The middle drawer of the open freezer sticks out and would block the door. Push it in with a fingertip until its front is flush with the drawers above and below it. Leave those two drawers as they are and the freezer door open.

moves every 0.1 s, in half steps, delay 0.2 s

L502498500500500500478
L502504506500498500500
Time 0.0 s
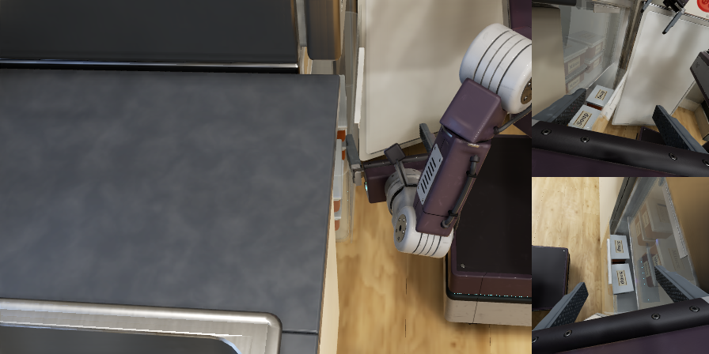C553 R529759581465577447409458499110e597675584 L520783479490535593599499511110e553707442

R502498502 L504514516498496500468
R502498502 L509532534496490498500
L513552554494482498478
L516568568494478498500
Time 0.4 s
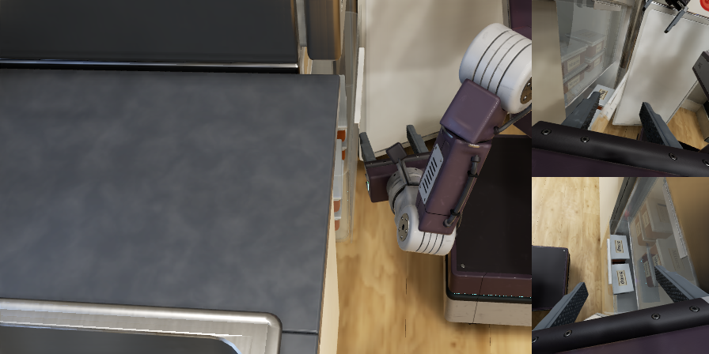C553 R529759581465578447409458499110e597675584 L520784481488535593599499513066e553707442

L516574574494476498478
L516576576492476496500
L518578578490476496478
L518578578490474496500
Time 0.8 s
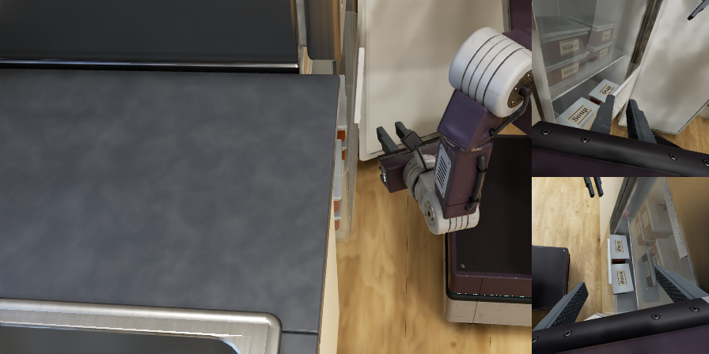C553 R529759581465578448409458499110e597675584 L523797494476538589596499527022e550709443

L516580578492474496500
L512580578492474496500
L508580578492474496500
L504580576490474496500
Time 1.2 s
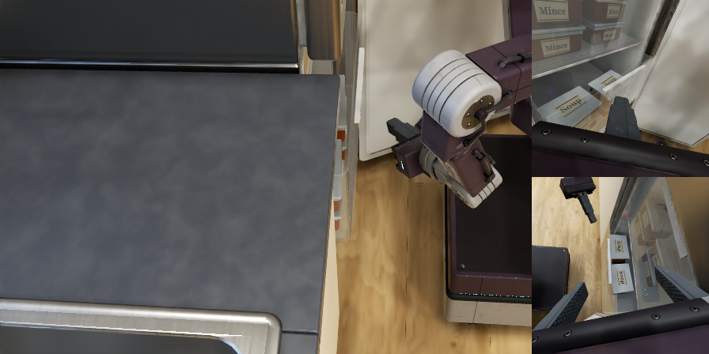C553 R529759581465578448409458499110e597675584 L526816512460544580589498546000e540722446

L500582576490474496500
L490576570490476498500
L477562561492478500500
L471540543494482500500
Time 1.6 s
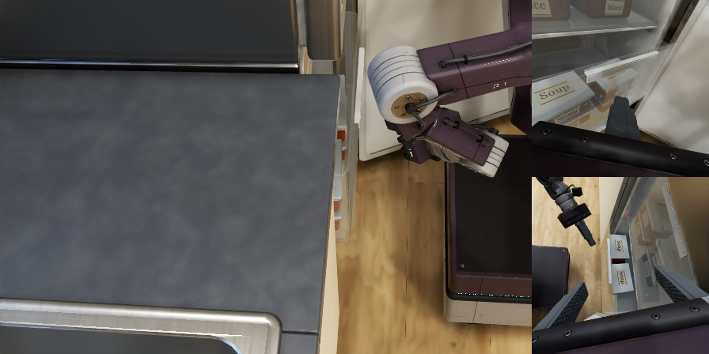C553 R529759581465578448409458499110e597675584 L527833529449550570580497560000e525745472

L471518525496486500500
L478504511
hold
hold
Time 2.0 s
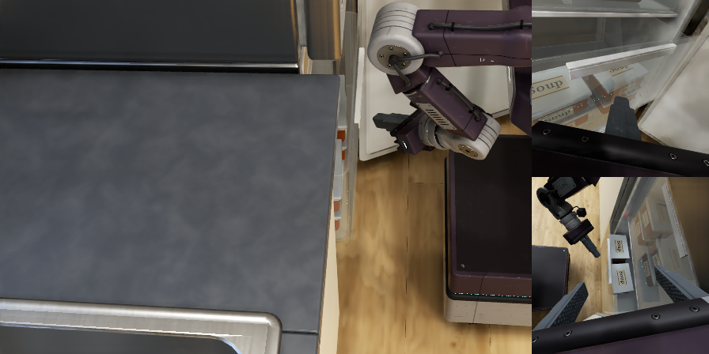C553 R529760581465578448409458499110e597675584 L521841536442553562573500568000e527752502

hold
hold
L498498500
L490498500
L482500500
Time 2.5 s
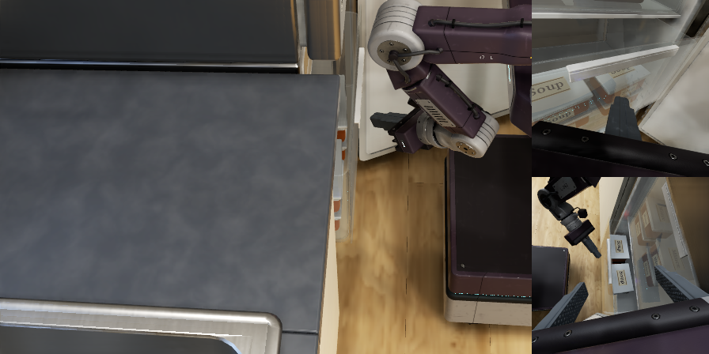C553 R529759581465577447409458499110e597675584 L521841536442553561572500569000e527751504

L472498503
L464498503
L460498503
L458498503
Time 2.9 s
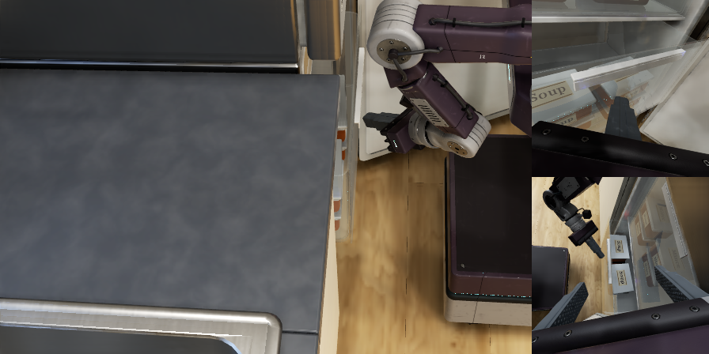C553 R529759581465577447409458499110e597675584 L516841537442553561572500569000e527749503

L446498505
L440498505500498502500
L440496505
L442496505
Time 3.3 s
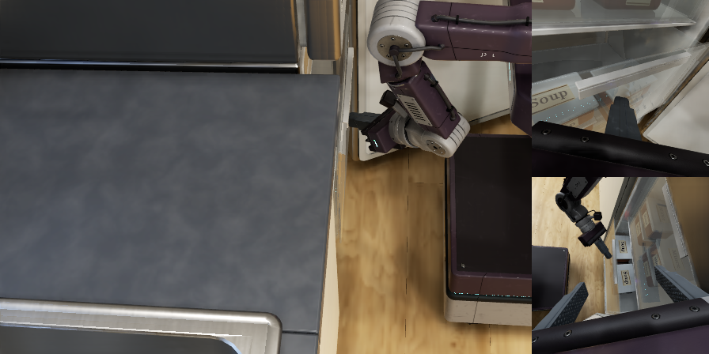C553 R529759581465577447409458499110e597675584 L508841538442554562573500569000e526745501

L448496503
L456496503
L468496503
L474496501
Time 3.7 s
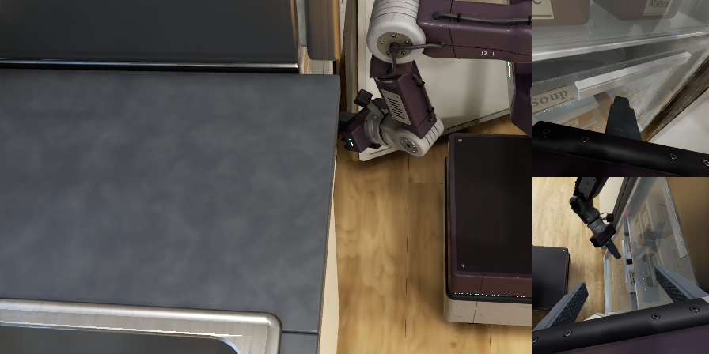C553 R529759581465577447409458499110e597675584 L496841539442554561573500569000e526742499

L482496500
L484496500
L488496500
L488496500
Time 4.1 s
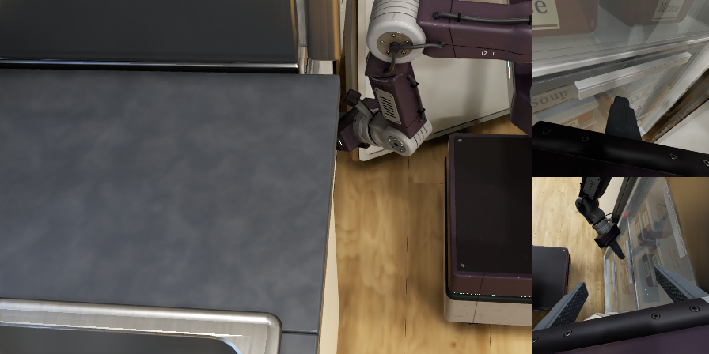C553 R529759581465577447409458499110e597675584 L492841540442554561573500569000e526741499

L488496500
hold
hold
L502496498
L522492495500498502538
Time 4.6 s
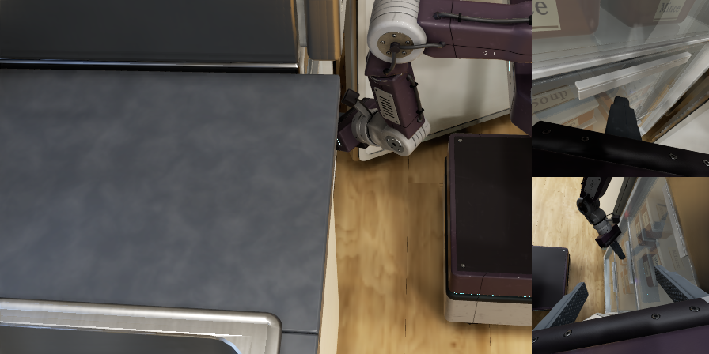C553 R529759581465577447409458499110e597675584 L491841540442554561573500569000e526741499

L562484486
L593474478500500500540
L603460471502500500540
L595454470502500500540
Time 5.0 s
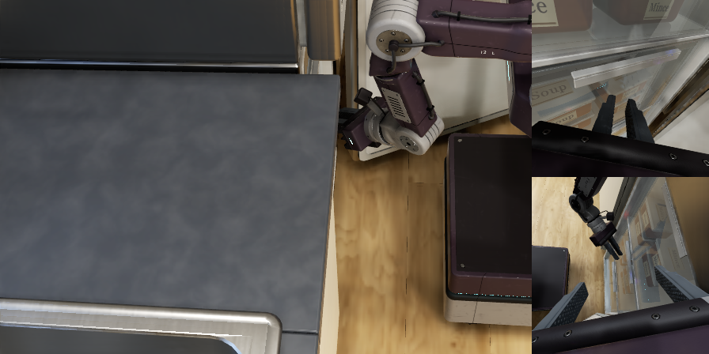C553 R529760581465577447409458499110e597675584 L499839538441554561572500569034e526740499

L571460476502500502540
L544474485502500502530
L522486493
hold
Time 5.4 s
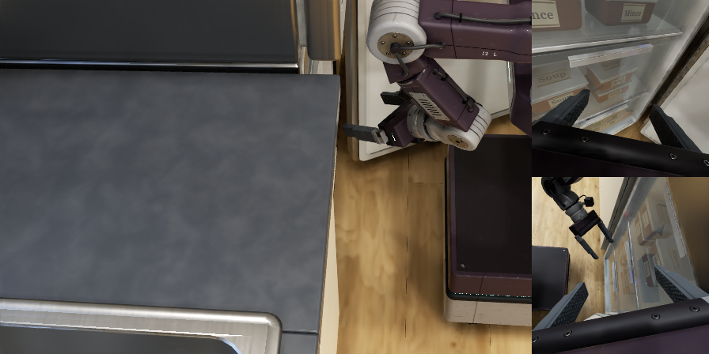C553 R529759581465577447409458499110e597675584 L516830532441553561572500570110e525739497

hold
hold
hold
hold
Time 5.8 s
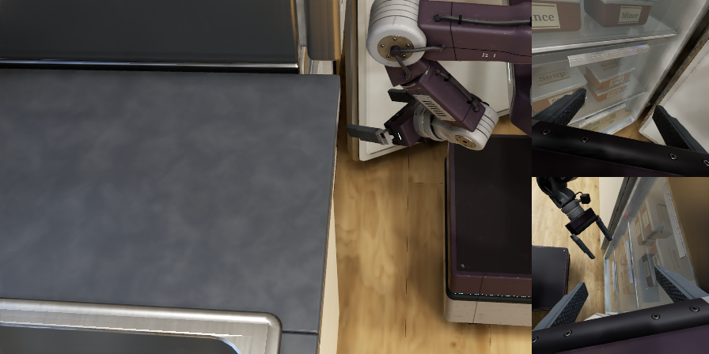C553 R529759581465577447409458499110e597675584 L518830532441553561572500569110e525739496

hold
hold
hold
hold
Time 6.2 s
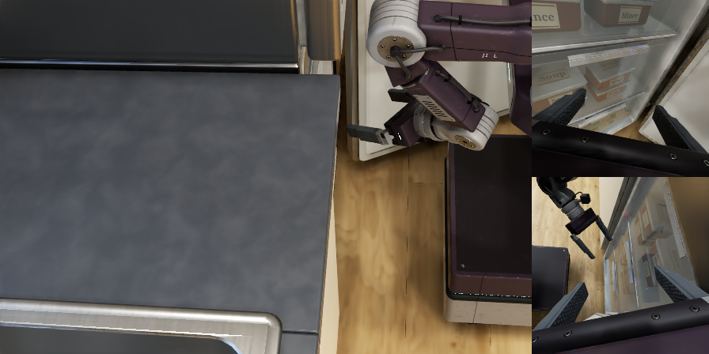C553 R529759581465577447409458499110e597675584 L518830532441553561572500569110e525740495

hold
hold
hold
hold
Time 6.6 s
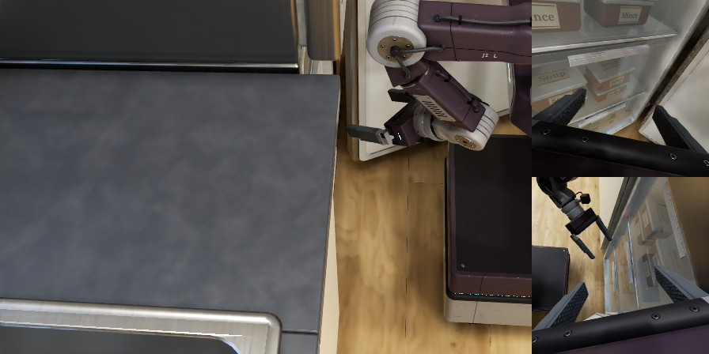C553 R529759581465577447409458499110e597675584 L518830532441553561572500569110e525740495

done
